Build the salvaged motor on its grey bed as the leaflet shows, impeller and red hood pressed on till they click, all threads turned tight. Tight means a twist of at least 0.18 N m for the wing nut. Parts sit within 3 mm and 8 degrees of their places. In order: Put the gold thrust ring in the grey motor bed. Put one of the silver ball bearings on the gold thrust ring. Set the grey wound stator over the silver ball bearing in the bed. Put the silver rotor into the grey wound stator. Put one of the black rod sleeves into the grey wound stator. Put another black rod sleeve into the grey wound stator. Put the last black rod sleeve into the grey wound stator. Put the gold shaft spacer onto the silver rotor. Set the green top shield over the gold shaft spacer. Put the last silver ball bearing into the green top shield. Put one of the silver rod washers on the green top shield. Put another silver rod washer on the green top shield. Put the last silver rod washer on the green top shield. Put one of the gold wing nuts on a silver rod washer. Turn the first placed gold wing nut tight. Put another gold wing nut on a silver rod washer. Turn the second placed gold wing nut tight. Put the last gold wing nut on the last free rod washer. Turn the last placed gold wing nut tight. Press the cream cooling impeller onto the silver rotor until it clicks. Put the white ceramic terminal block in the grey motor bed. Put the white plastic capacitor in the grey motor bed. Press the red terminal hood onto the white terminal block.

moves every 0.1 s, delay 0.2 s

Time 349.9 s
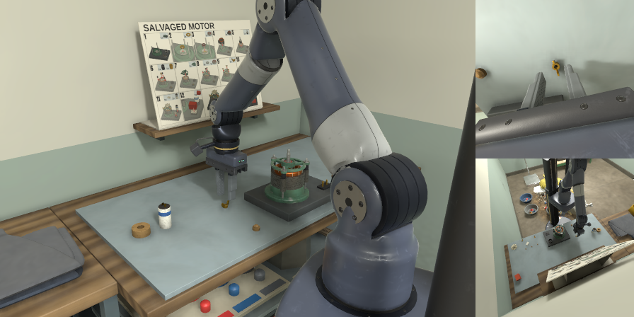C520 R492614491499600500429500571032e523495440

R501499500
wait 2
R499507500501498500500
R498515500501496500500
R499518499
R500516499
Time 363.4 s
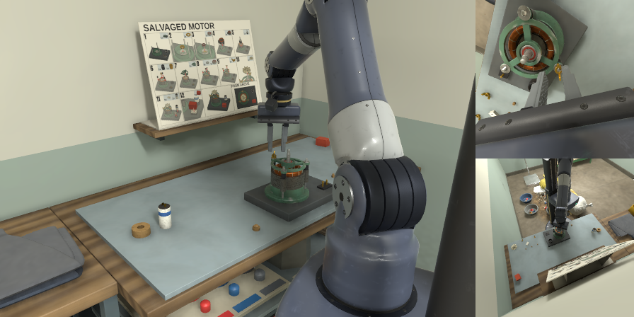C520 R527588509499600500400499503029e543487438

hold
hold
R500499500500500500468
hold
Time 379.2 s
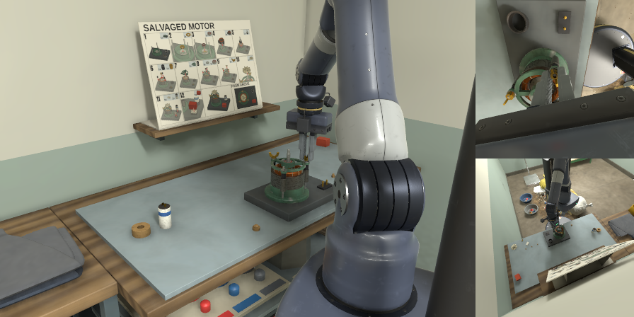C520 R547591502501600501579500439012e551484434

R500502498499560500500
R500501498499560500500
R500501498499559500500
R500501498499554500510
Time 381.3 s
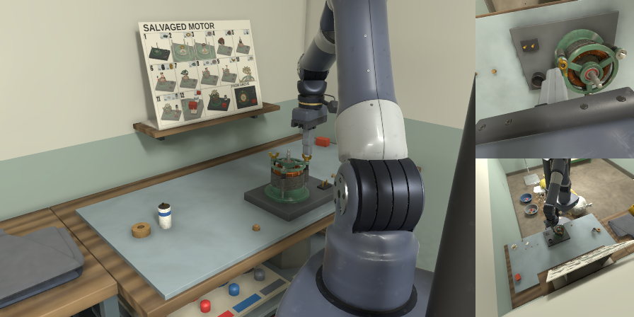C520 R548589506500600499436499423000e552485436

R510499486500474500500
R503499483501473500500
R495500482501472500500
R489500483499473500500
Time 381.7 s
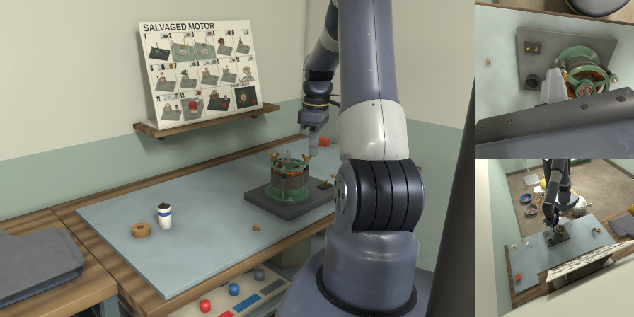C520 R552589502500600499463499407000e553484434

R484499492499473500500
R482500499500473500500
R482500507500473500500
R487500514500473500500
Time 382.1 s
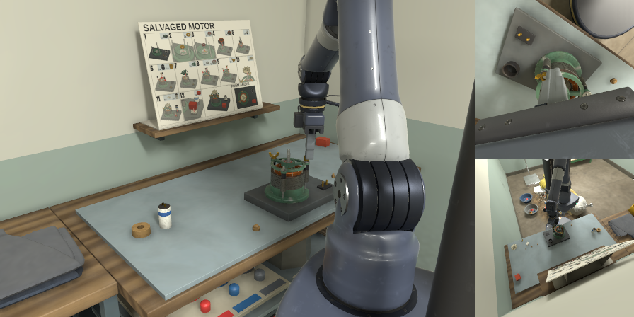C520 R547589498501600499503499400000e551482430

R495500518500473500500
R502500519500473501500
R511500514500474501500
R516500509501473500500
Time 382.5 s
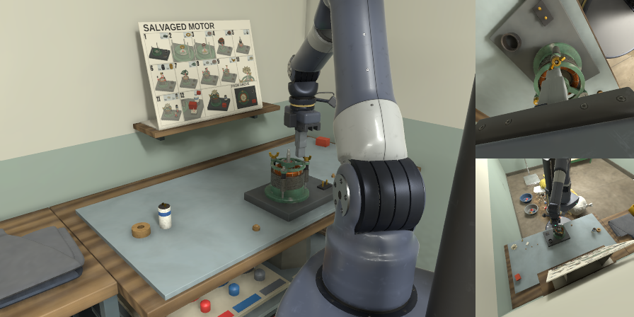C520 R543589503502600499543499409000e549484433

R519500502501473500500
R518500494501473500500
R514499487501473500500
R509499482500473500500
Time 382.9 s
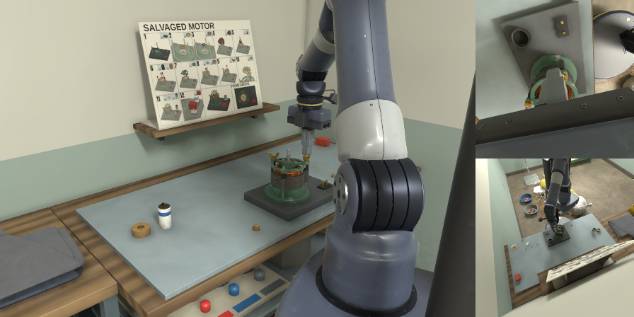C520 R549589506501600500574499433000e551485436

R499499481500473499500
R491500483500473499500
R485500487499473500500
R482499495500473500500
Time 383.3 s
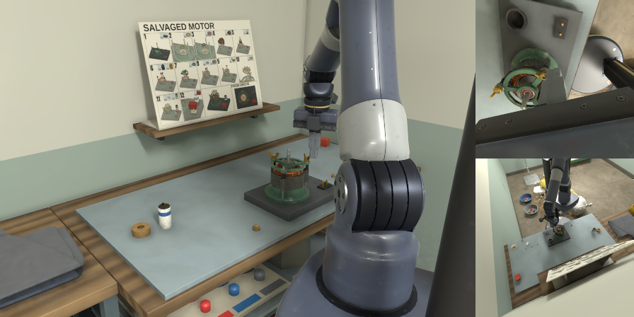C520 R551589500501600501595499468000e553482431

R481500504500473500500
R484500511500474500500
R492500516500473501500
R499500518500473501500
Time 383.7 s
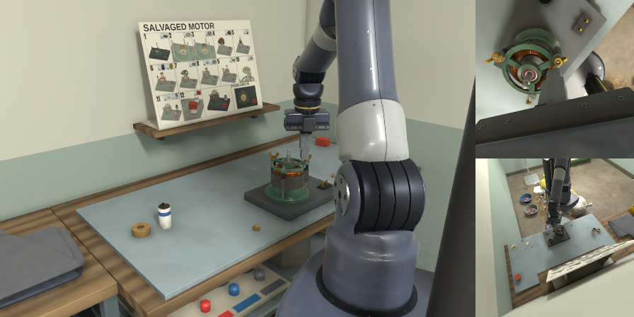C520 R544589499501600501600499509000e550482430

R507500517500473500500
R514500512501473500500
R518499506501473500500
R519500498500473500500
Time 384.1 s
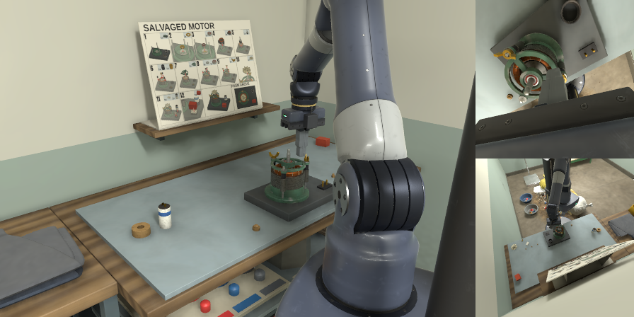C520 R544589506500600501588500547000e550485435

R516500490500473500500
R511499484501474500500
R503499480501473500500
R495500481500473499500
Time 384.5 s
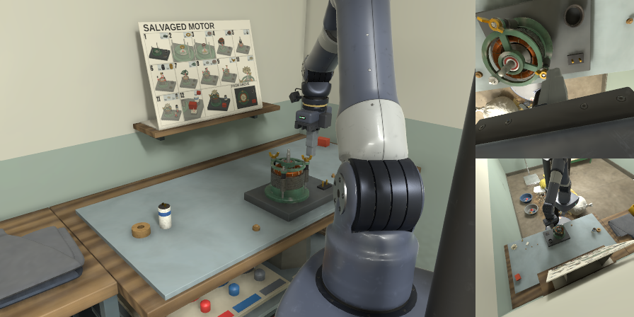C520 R551590504499600501562500578000e553484435

R488500484499473499500
R482499491500473500500
R481500500500473500500
R482501506499473500500
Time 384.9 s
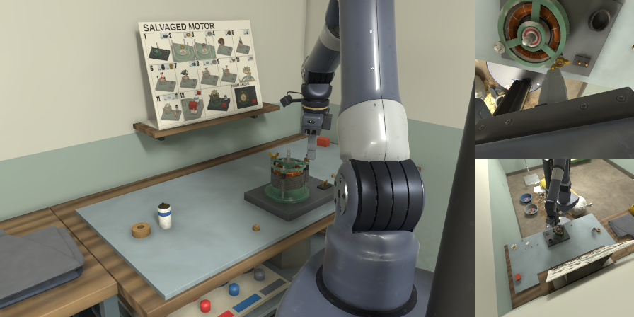C520 R549589498500600501526499596000e552482429

R488500514499473500500
R496500517500474501500
R503500519501473501500
R511500515501473501500
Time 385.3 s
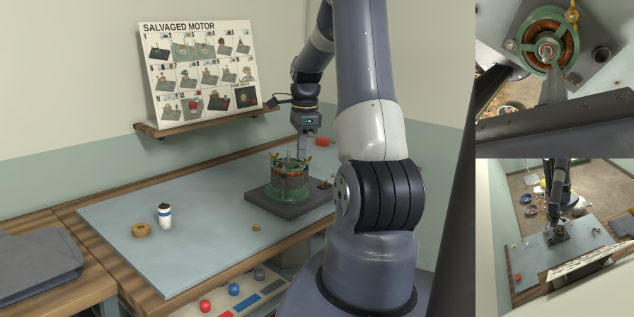C520 R543590501500600500486500599000e550483432

R516500508501473500500
R519499502501473500500
R517499493500473500500
R513500486500473500500
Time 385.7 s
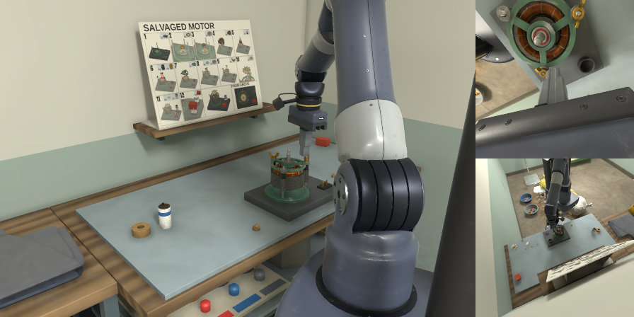C520 R547590507499600500448499585000e551485436

R509500481500473500500
R506500477499475499500
R505499479498484498500
R505500482496494498500
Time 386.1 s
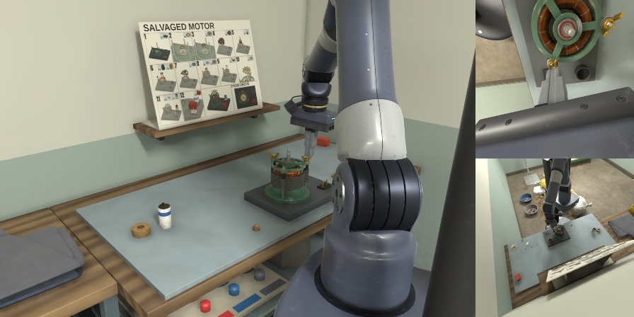C520 R549590504497600503419496558000e553484433

R505500483
hold
R505499483494500498511
R503495484
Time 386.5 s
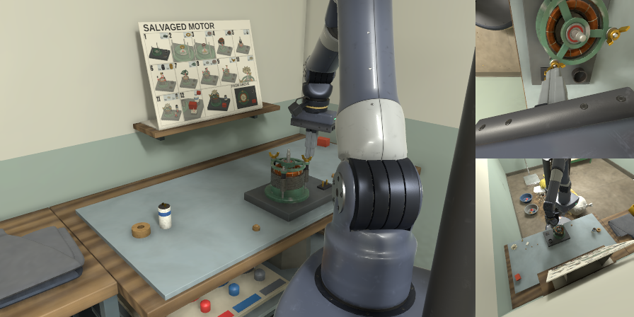C520 R550590504497600505414495550000e553482431

R500491486494500498530
R497491489
R494493491494500498530
R495502490
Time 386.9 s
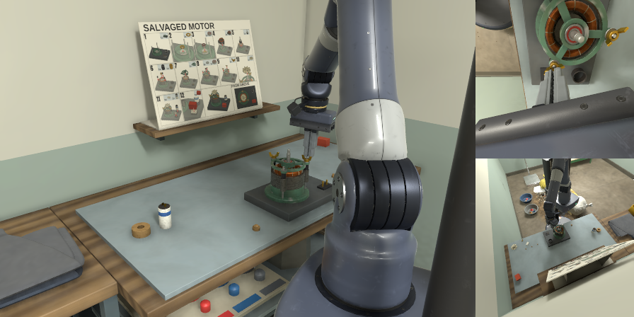C520 R549589504498600505414496550003e553482431

R497513492495500500480
R499512500
hold
hold
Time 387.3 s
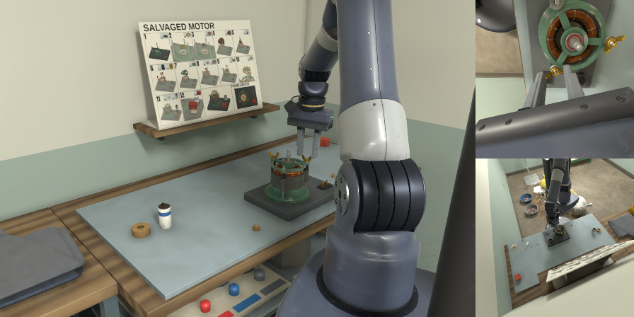C520 R547589502498600501413498550028e552483432

hold
hold
hold
hold
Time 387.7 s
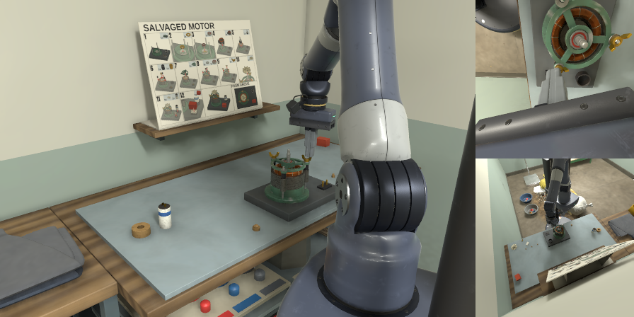C520 R549588501500600499413500550000e552483433

R494506502
R494500502501500501515
R494496502
R497492501501500501531
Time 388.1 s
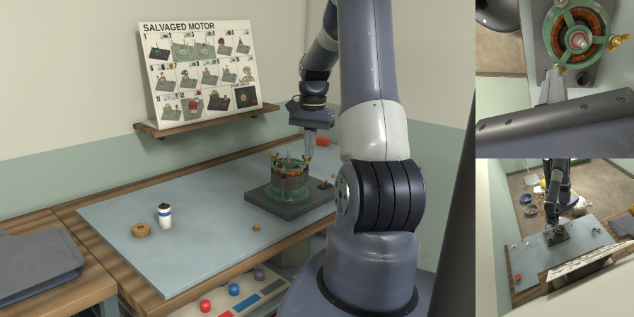C520 R549588501500600499413501550000e552483433

R499491500
R500493499
R500496499
R500498500
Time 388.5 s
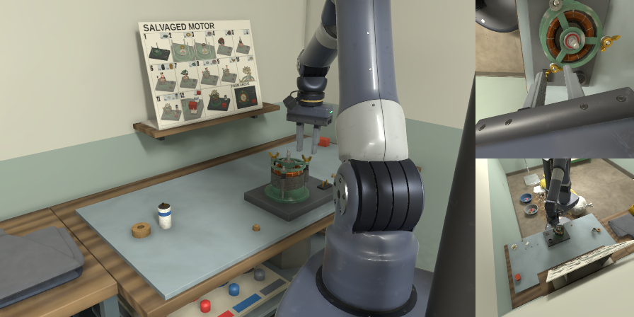C520 R547586502499600500413500550034e551483431

hold
hold
R500501499500519500500
R500502499499538500500
R500502500499546500500
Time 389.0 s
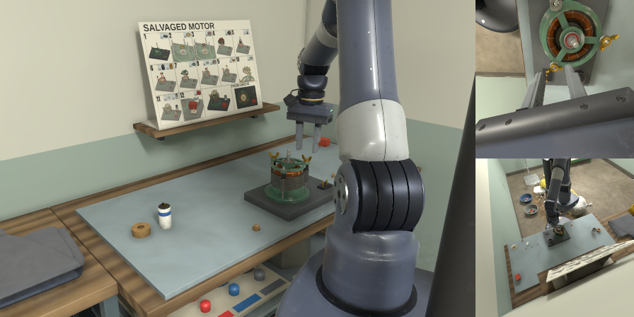C520 R547585502499600500413499550034e551482431

R500501500500545500500
R500501499500546500500
R500502499500545500497
R501502500500545500500
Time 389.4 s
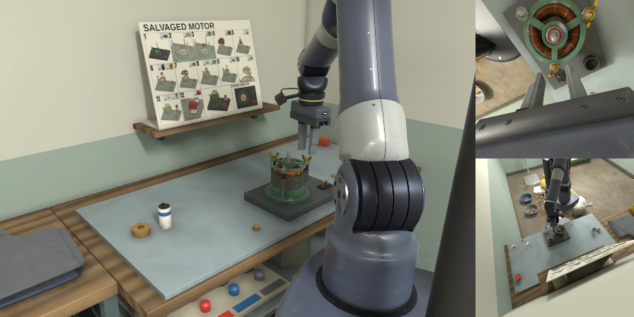C520 R547586502499600500458499591034e551482431

R500502499499544500500
R500503499499541500500
R500506500500535500500
R500511500500520500500
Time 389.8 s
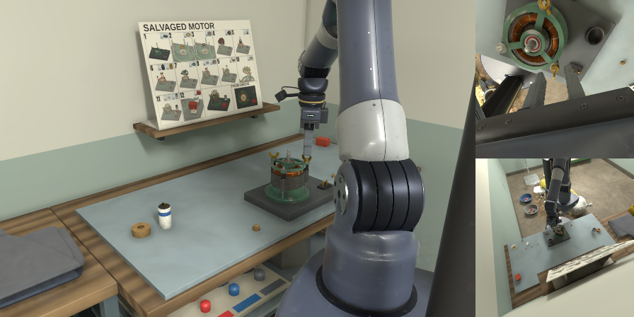C520 R547587502499600501525500597031e552483431

R500514499500507500469
R500509499
R500503499
hold
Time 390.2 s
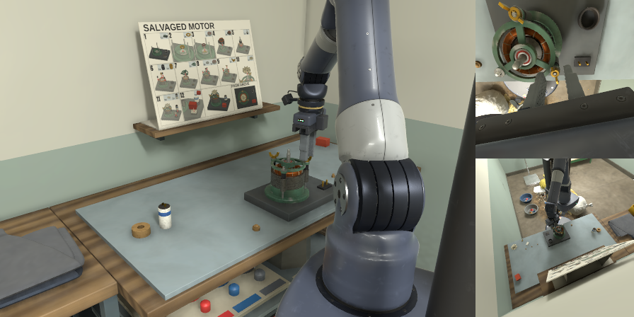C520 R547591502499600501555500583026e551484433

R500500499
hold
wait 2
R500500499500524500505
R500500499499548500500
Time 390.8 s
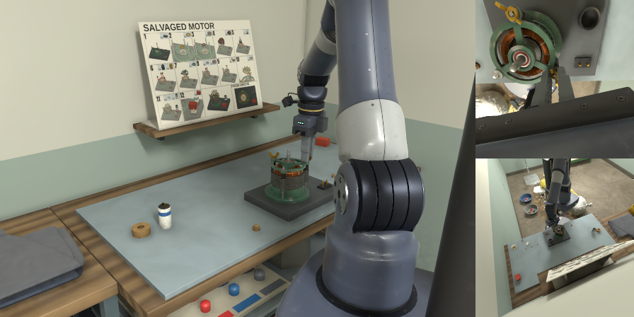C520 R547592502499600501555499584012e551484434

R500500499499557500500
R500500499499554500500
R500500500500534500500
hold
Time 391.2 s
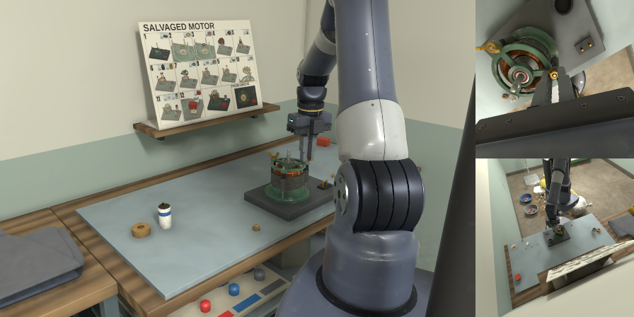C520 R547592502500600501595500532012e551484434

R500500500500503499500
hold
R500500500500501500500
hold
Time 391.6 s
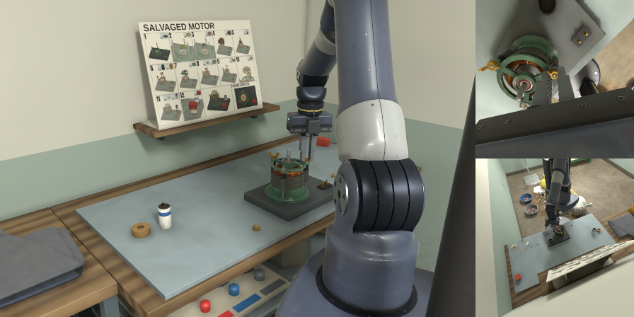C520 R547592502501600501599499512012e551484434

hold
R500500499500525500500
R500500499500549500500
R500500499500557499500
R500500499500555499500
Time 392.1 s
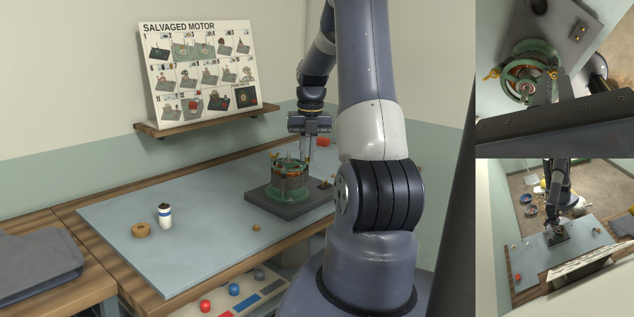C520 R547592502500600501599500487012e551484434

R500500499500535500500
hold
hold
R501500499500502500500
